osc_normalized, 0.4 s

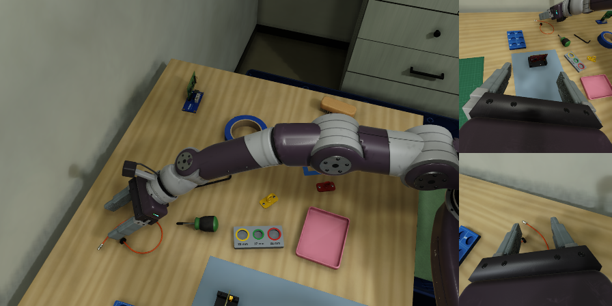R 802 -118 46, 77 32 -56, 39 -92 -1, 60. L 432 122 163, 74 -39 -55, -50 -86 -6, 94. Camera 518 262 835, 6 -59 -80, -99 -10 1

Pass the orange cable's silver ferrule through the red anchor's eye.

[0.035, -0.007, -0.010, 0.000, 0.000, 0.000, -0.29, 0.000, -0.001, 0.000, 0.000, 0.000, 0.000, -1.00]
